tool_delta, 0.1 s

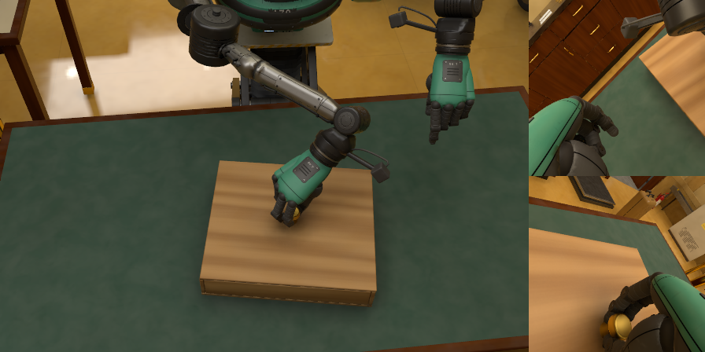R 55 932 665, -14 99 5, -77 -7 -64, 9, tips 15 36 123, 25 61 125, 7 59 124, -10 43 56, -22 42 51. L 315 812 789, 1 100 1, 8 -1 100, 38, tips 15 -10 124, 15 -83 125, 6 -43 74, -10 -41 66, -21 -39 60. Base. Camera 1008, 0 78 63, 100 0 0

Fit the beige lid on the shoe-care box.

R500500501500500500499t500499500i500501500m500501500r500500500l501500500 L500500500500500500499t500500500i500500500m500500500l500500500 B500500500
